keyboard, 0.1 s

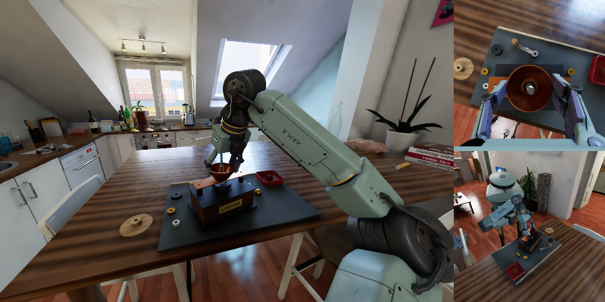R -17 201 422, -22 90 38, 86 0 51, 77. Base. Head 13 19. Camera 352, 0 32 95, 100 0 0

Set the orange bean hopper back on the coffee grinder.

> f3 x10
